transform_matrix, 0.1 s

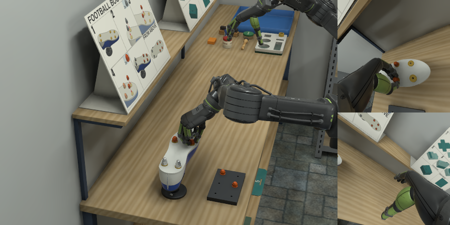R 468 -214 361, 0 0 -100, 100 0 0, 96, tips 15 -12 123, 21 106 124, 4 106 125, -13 107 122, -28 104 102. L 523 164 141, 0 0 -100, -87 -49 0, 9, tips 17 -35 124, 23 -59 125, 6 -60 125, -10 -40 61, -21 -40 55. Base. Camera 21 1531 1074, 34 -80 -49, -92 -39 0
right matrix: 0.000 1.000 -0.001 0.468 1.000 0.000 0.002 -0.214 0.002 -0.001 -1.000 0.361; gripper: 0.096; thumb: 0.015 -0.012 0.123; index: 0.021 0.106 0.124; middle: 0.004 0.106 0.125; ring: -0.013 0.107 0.122; little: -0.028 0.104 0.102
left matrix: 0.495 -0.869 -0.004 0.523 -0.869 -0.495 0.004 0.164 -0.006 0.001 -1.000 0.141; gripper: 0.009; thumb: 0.017 -0.035 0.124; index: 0.023 -0.059 0.125; middle: 0.006 -0.060 0.125; ring: -0.010 -0.040 0.061; little: -0.021 -0.040 0.055
base: 0.000 0.000 0.000

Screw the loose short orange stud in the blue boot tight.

right matrix: 0.000 1.000 -0.002 0.468 1.000 0.000 0.001 -0.213 0.001 -0.002 -1.000 0.361
left matrix: 0.085 -0.996 0.000 0.524 -0.996 -0.085 -0.002 0.164 0.002 0.001 -1.000 0.142; gripper: 0.000; thumb: 0.016 -0.048 0.120; index: 0.022 -0.055 0.123; middle: 0.006 -0.053 0.122; ring: -0.010 -0.040 0.059; little: -0.021 -0.040 0.053
